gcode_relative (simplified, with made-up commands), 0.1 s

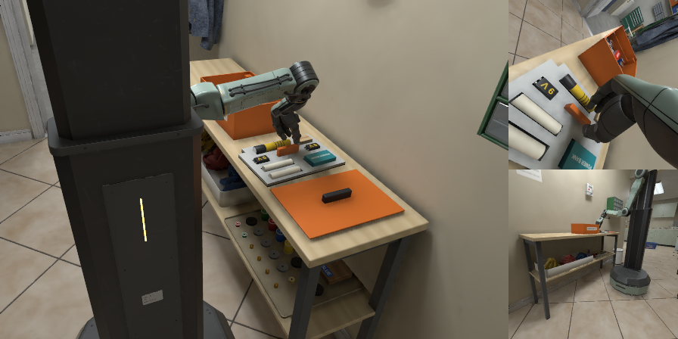R 146 -524 876, -8 -35 -93, 99 9 -12, 36, tips 19 28 149, 31 82 150, 8 85 150, -13 48 80. Base. Camera -793 79 1471, 74 -38 -55, -42 -91 6

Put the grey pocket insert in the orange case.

G91 G1 X0.0 Y0.0 Z0.0 A0.0 B0.0 C0.0 S28.3
M100 (thumb) 0.0 -2.4 0.0
